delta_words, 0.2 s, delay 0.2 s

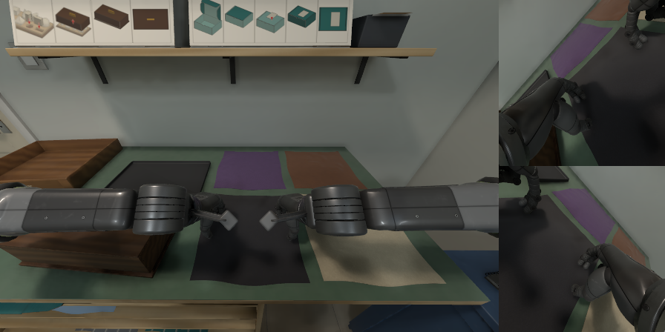R 99 398 272, 0 100 2, -19 -2 98, 42, tips 15 18 124, 24 75 125, 6 76 125, -10 40 66, -22 39 60. L -98 397 277, 1 100 3, -21 3 -98, 42, tips 14 -18 124, 24 -75 125, 6 -76 125, -10 -40 66, -22 -39 60. Base. Head 0 26. Camera 413, 0 58 81, 100 0 0

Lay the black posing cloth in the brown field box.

R down 2 tipaway 0 open 1t500500500i500500500m500500500r500500500l500500500 L left 1 down 3 away 1 open 1t502500501i500500500m500500500r500500500l500500499 B500500500
